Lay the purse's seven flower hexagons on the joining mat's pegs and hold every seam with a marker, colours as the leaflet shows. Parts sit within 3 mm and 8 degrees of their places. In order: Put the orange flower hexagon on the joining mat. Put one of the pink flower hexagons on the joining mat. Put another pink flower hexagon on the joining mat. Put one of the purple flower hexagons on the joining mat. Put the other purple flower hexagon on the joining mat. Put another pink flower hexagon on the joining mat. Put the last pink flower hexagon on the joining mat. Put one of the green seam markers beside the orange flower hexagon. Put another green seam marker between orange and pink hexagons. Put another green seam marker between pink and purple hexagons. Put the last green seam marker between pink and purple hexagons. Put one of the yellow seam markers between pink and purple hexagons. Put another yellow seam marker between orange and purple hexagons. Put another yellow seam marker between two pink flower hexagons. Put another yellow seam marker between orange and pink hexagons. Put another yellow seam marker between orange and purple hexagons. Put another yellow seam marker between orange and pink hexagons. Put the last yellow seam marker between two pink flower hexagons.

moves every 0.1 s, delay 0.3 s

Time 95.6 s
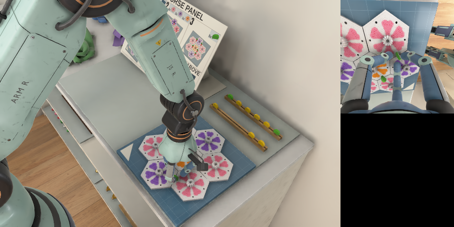C548 R505683362495599491401493487021t500479647i515509647m485508646e473543348

R545499523503509497500
R545500523503508497500
R545500523503508496500
R545500523503509496500
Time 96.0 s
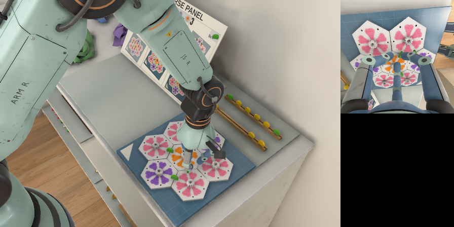C548 R522679370498600494400497497019t500483647i515509647m485508646e478547350

R546500523504509497500
R545501522504509497500
R545501522504509496500
R544500523504508496500
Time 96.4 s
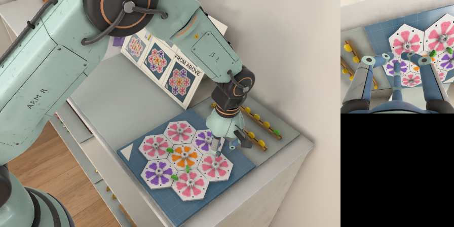C548 R542679380501600499401502511019t500483647i515509647m485508646e486557353

R545500523504508497500
R545500522504509497500
R544502522504509497500
R543504522504508497500
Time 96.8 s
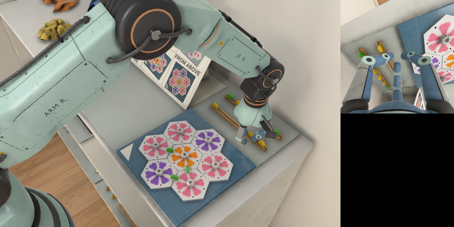C548 R562680390506600503403505524019t500483647i515509647m485508646e494571356

R534508517504506497500
R519513510
R508511504501501499500
R503506502501501499500
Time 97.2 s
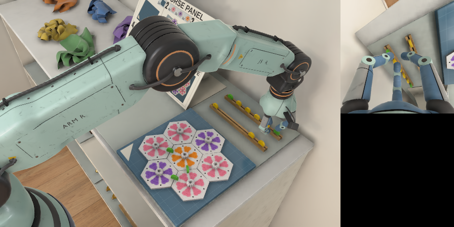C548 R581681400509599508407506536019t500483647i515509647m485508646e501593358

hold
hold
R500506501
R501511501500499499500
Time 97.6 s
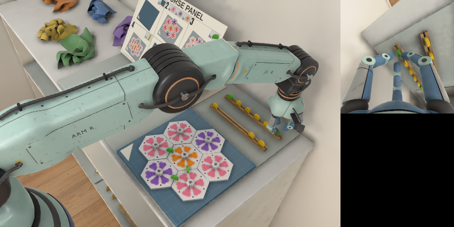C548 R584684402511599509408507538019t500483647i515509647m485508646e502599358

R501512501
R500509500
R500505500
hold
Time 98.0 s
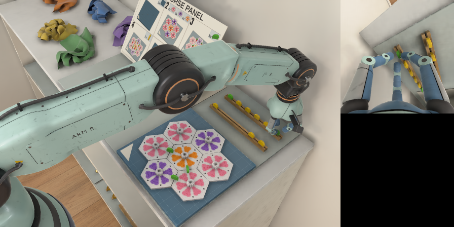C548 R585687402512599509408507538019t500483647i515509647m485508646e503601359

hold
Rt500505500i496497500m504498501
hold
Rt500505500i495497500m504498500
Rt500505500i499499499m506497499
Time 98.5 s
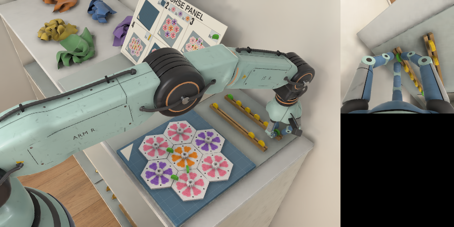C548 R585689402512599509408507538019t500483647i515509647m485508646e503602359

Rt500505500
Rt500505500m505497500
Rm505498500
Rt500501499i497498499m501499499
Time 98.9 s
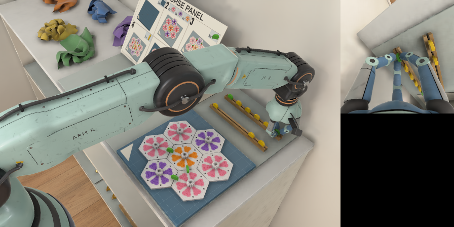C548 R584689402512599509408507538009t500490647i513508648m490505647e503602359

Rt500504497i493496497m505497496
Rt500506497i491495496m507496495
R500499500t500505498i493496497m506497497
R500490500t500503499i494496497m504498498
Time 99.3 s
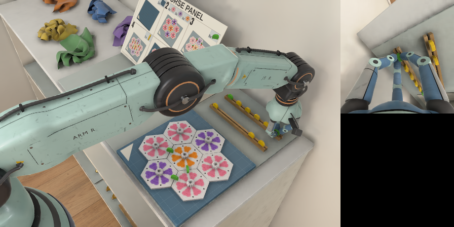C548 R585689402512599509408507538006t500492647i514508647m493504647e503602359

R498481499t500503498
R485477495500504502500
R471479489499508504500
R460485484499510505500
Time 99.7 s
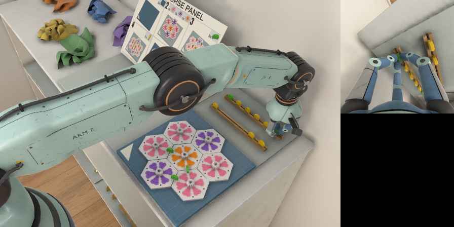C548 R585686402512599509408508538004t500493647i513508647m493504646e502597358

R453495481498512505500t500504498i493496497m505497497
R451500481498513506500t500505497i493496496m506497496
R451500481498513506500
R452500480497513506500
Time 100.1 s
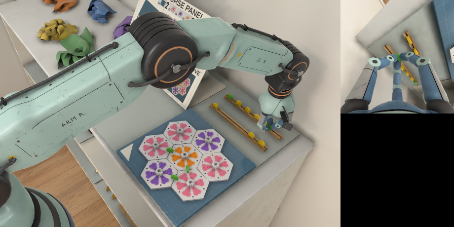C548 R571679396508599507413503549004t500493646i513508647m493504646e495574357

R451500480497513506500t500505498m506497497
R453503482497513505500
R457507484497512505500
R472513489498507504500
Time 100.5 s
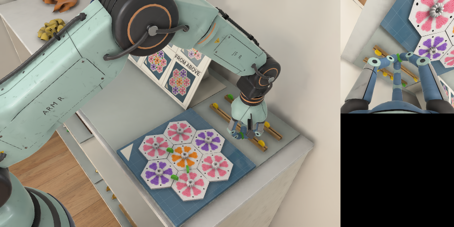C548 R546679387501600503426499567004t500493646i512507646m493504646e487559354

R487517494499504502500
R496512498
hold
hold
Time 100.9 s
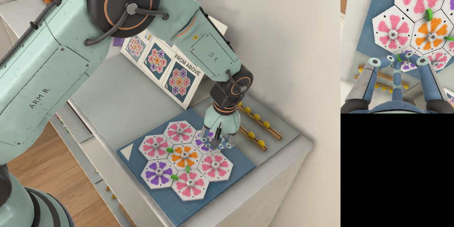C548 R534683382497600501434498575004t500493646i512508646m493504646e484556354

hold
R500501499500500499500
R500502499500501498500
R500503499
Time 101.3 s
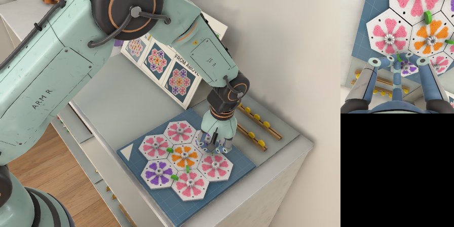C548 R533685381497600500435498576004t500493646i512508646m493504646e484556354

R500504500500500499500
R500505500500501499500
R500504500500503500500
R500503499
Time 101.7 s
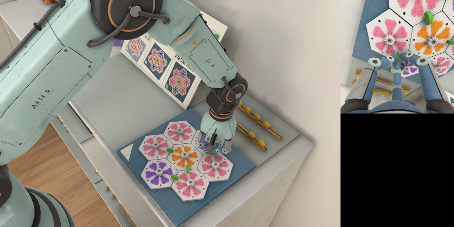C548 R533686381499600500435499576004t500493646i512508646m493504646e484556354

R500501499500501500500
hold
hold
Rt500504498i495496497m505497497
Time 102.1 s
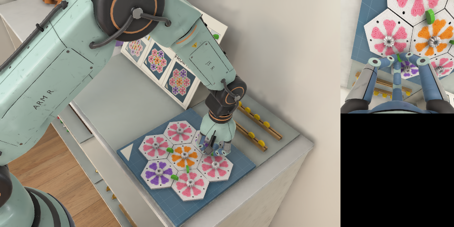C548 R533687381499600500437499578004t500493646i512508646m493504646e485557354

Rt500501499i498499499m502499499
Rt500499500i501501500m499501500
Rt500497500i503502500m497502500
Rt500495500i504502500m495503500
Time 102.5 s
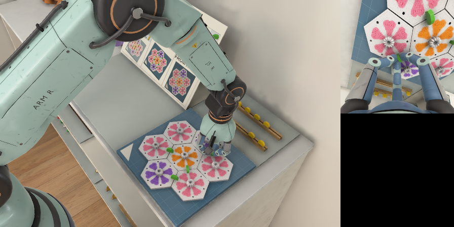C548 R533687381499600500438499578004t500493646i513508647m493504646e485557354

Rt500491500i506503500m493504500
Ri502501500
Ri498499500
R500499500i497498500
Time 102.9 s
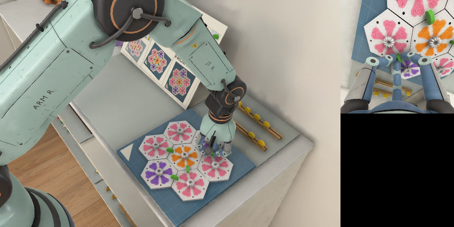C548 R533687381499600500438499578015t500487646i517510647m489506646e485557354

R500492500
R501484503
R505482515501496499500
R510485529501493499500
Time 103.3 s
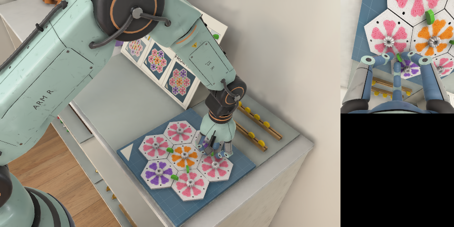C548 R533686381499600500438499578019t500482646i516509647m485508646e484556354

R513492540501491499500
R516498545502489498500
R516500546502488498500
R516500546502489498500
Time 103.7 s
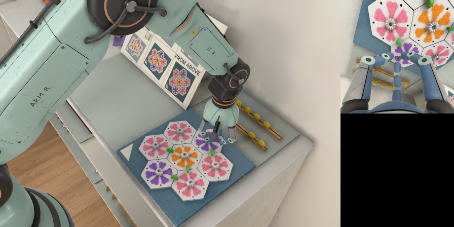C548 R537679392500600502431499572019t500482646i515509647m485508646e483557358

R516500546503489498500
R516500547503489497500
R516501546502489497500
R516501545502489497500
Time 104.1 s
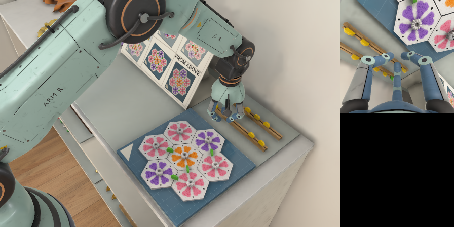C548 R544679413502600505419499559019t500482646i515509647m485509646e485568366

R515503544502489497500
R514505540502490497500
R510510528502493498500
R505513514
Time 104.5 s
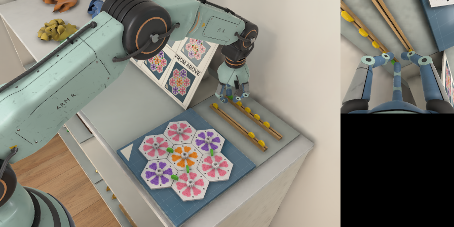C548 R551680433505600507410501544019t500482646i515509647m485509646e487585375

R503509505501499499500
hold
hold
R500500500
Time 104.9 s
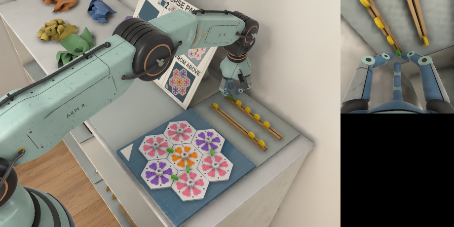C548 R554684441506599509408502538019t500482646i515509647m485509646e488598379

R500501500
R500505500500499500500
R499510500500498500500
R499511500500498500500
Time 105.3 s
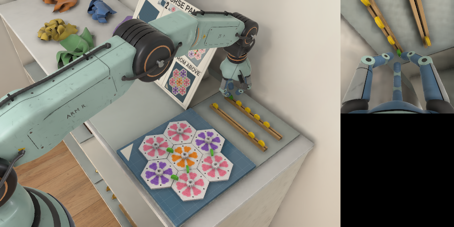C548 R554685441507599509407503538019t500482646i515509647m485509646e488598379

R500509500
R500505500
hold
hold
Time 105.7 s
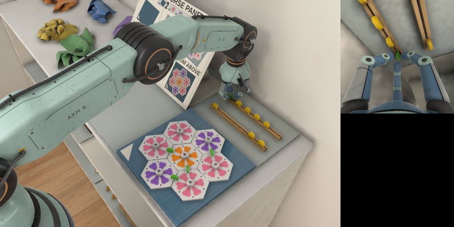C548 R554689441506599510407502536019t500482646i515509647m485509646e489601379

hold
Rt500504500i496497500m504498500
hold
Rt500504500i495497500
Rt500504500i495497500m504498500
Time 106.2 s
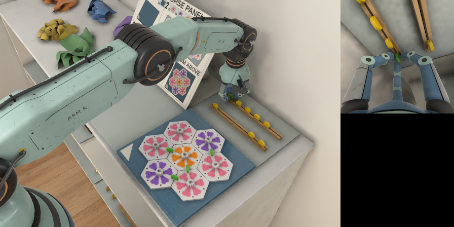C548 R554689441506599510407502536018t500483646i515508647m486508646e489601379

Rt500504500i499500499m504498500
Rt500501499i497498498m502499499
Rt500503497i492496495m505497496
Rt500502498i493496496m504498497
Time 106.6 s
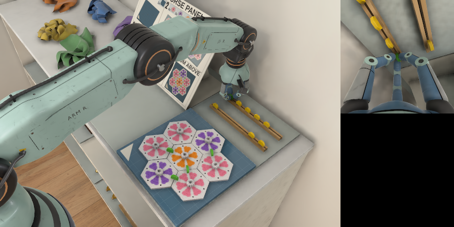C548 R554689441506599510407503536010t500488647i511506647m489506647e489601379

R500499500i494497497
R500491500m503501499
R499481498500499500500
R491477487499496501500
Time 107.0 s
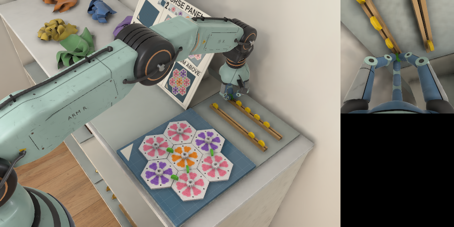C548 R554689441506599510407502536008t500488645i511506646m490504645e489601379

R481477476498492501500i494496497
R473486466497488502500m504500499
R469495461496486503500t500503499i493495496m505500498
R469499460495486503500i492495496
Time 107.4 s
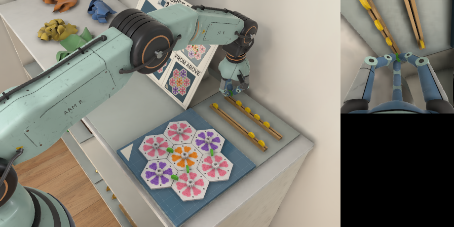C548 R550680436505599509404502530008t500488645i511506646m490505645e487585376

R468500459495486503500
R467501459496485504500
R468501459496485504500
R470503461496486504500m505501498
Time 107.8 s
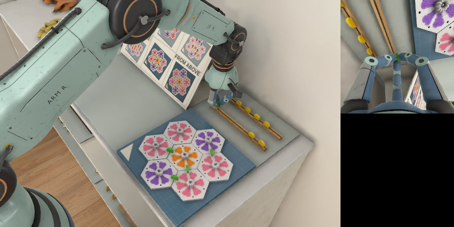C548 R536679418500600504400500509007t500489645i511506646m491505645e482566369

R472507464497487504500
R481513476498491503500
R491516489
R498511497499499500500
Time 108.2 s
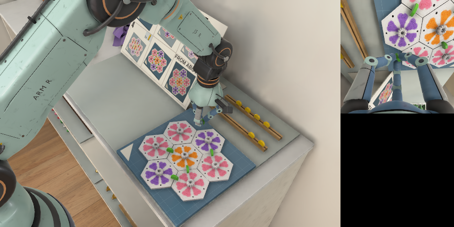C548 R522680401495600499401495487007t500489645i511506647m491505645e478555363

R500504499
hold
hold
R500501500499502500500
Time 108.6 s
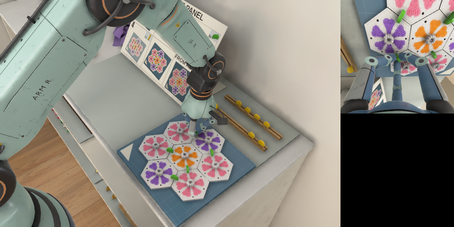C548 R520685398494600498402494484007t500489645i511506647m491505645e478556363

R499502499498503500500
R499503499m504501499
R500504500500501500500
R501505500
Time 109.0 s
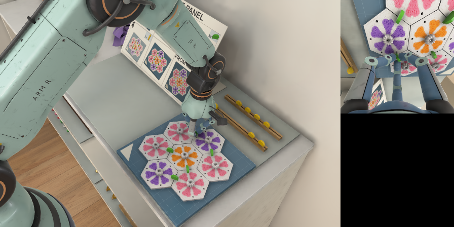C548 R520685398494600496401494487007t500489645i511506647m491505645e479557363

R500505500
hold
hold
hold
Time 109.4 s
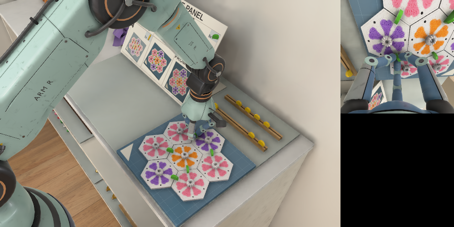C548 R520687398494600497401494487007t500489645i511506647m491505645e479558364

Rt500502499i494496496m503501499
Rt500501500i498499499m501500500
Rt500499500i501501500m499501500
Rt500497500i503501500m497502500
Rt500496500i503501500m497502500
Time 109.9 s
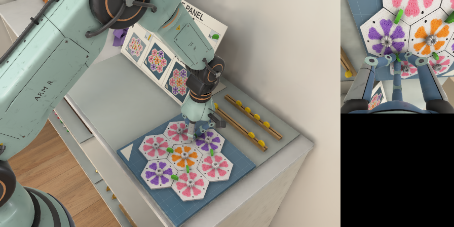C548 R520687398494600497401494487008t500489645i512506647m491505645e479558364

Ri502501500
Rm498501501
Rt500498501i501501500m498501501
R501499500m498502501
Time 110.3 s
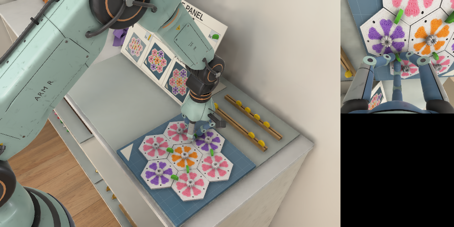C548 R520687398494600497401494487015t500485646i515508647m488507645e479558364

R500491500
R501484502500501500500t500499500m498501500
R508482513500506500500t500499500
R515486525500511499500m499500500
R520492534500515498500
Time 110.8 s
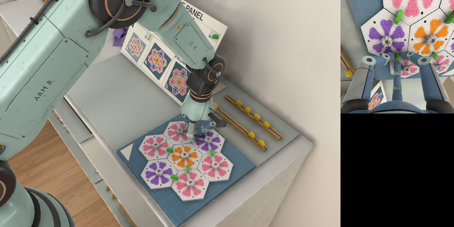C548 R520684398494600497401494487018t500483646i515508647m486509646e478556363

R523498537500516498500
R523500537500517498500
R522501537501517498500
R522503537501516498500
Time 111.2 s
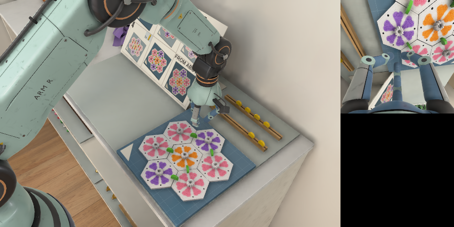C548 R527679409496600497400496505019t500482646i516508647m485509646e480562368

R521505535501515498500
R515510524501511498500
R508514512501506499500
R503510505
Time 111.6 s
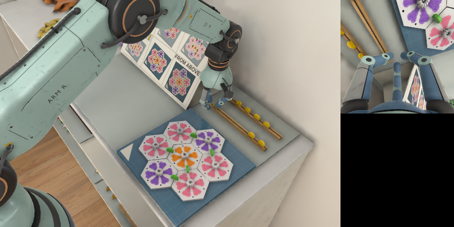C548 R537680426498600498405498530019t500482646i516508647m485509646e483577375

R501503501
hold
hold
R500506500
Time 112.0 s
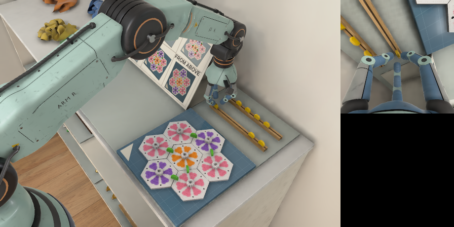C548 R540685431499600499407499538019t500482646i516508647m485509646e485583377

R500511499500501500500
R500511499
R500508500
hold
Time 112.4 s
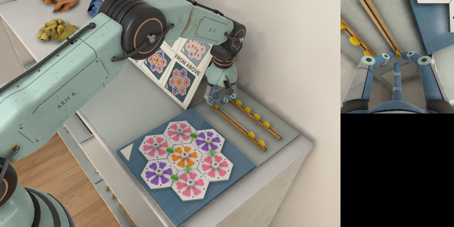C548 R540686431499600499407499538019t500482646i516508647m485509646e485584378

hold
R500500500
hold
Rt500505500i495498500m504498500
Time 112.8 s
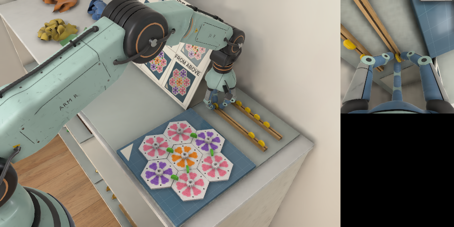C548 R540689431499600499408499539019t500482646i516508647m485509646e485585378

hold
Rt500505500i495497500m504498500
Rt500505500i495497499m504498500
Rt500501500i499499499m504497500
Rt500502498i495497497m504498498
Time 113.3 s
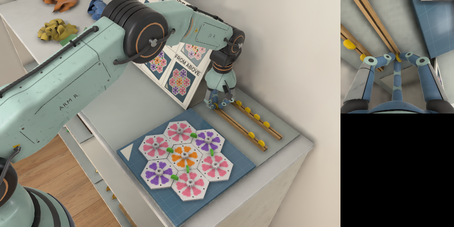C548 R540689431499600499408499539011t500487647i512507647m488507647e485585378

Rt500505497i491495495m506497496
Rm505499496
R500499500i492494496m504500498
R500492500i493494496m503502499
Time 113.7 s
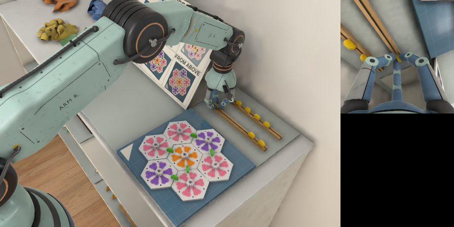C548 R540689431499600499408499539007t500489646i511507647m491504646e485585378

R499483498
R492477490500503500500i493493496
R484476481500505500500
R476484472500507501500
